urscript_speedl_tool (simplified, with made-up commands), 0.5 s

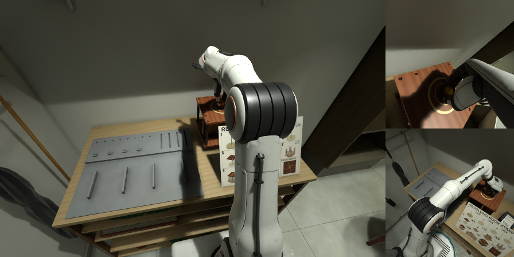R 159 488 746, 0 100 1, 74 0 68, 19, tips 19 46 176, 34 87 178, 9 87 177, -14 61 79, -31 60 72. Base. Camera 1568, 0 67 74, 100 0 0

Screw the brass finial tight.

speedl(in_tool([0.001, 0.000, 0.001, 0.01, 0.00, 0.85]), a=5)
rq_move(248)
set_thumb([0.003, 0.001, 0.001])
set_index([0.000, 0.000, 0.000])
set_middle([0.000, 0.000, 0.000])
set_ring([0.000, 0.000, 0.000])
set_little([0.000, 0.000, 0.000])
set_base([0.000, 0.000, 0.000])
